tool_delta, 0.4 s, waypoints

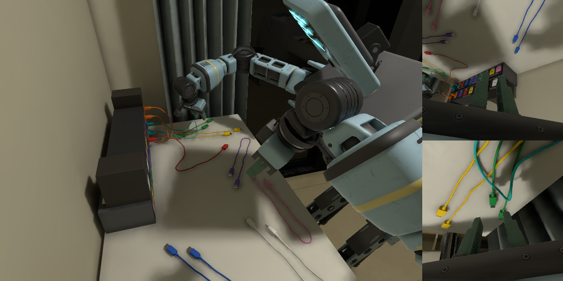R -65 564 1043, 26 86 43, -85 -1 52, 35. L 85 341 396, -39 86 32, -63 1 -78, 14. Base. Camera 1433, -1 56 83, 100 2 0

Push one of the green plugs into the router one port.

R502498507501500502500 L500500500500500500500 B500500500
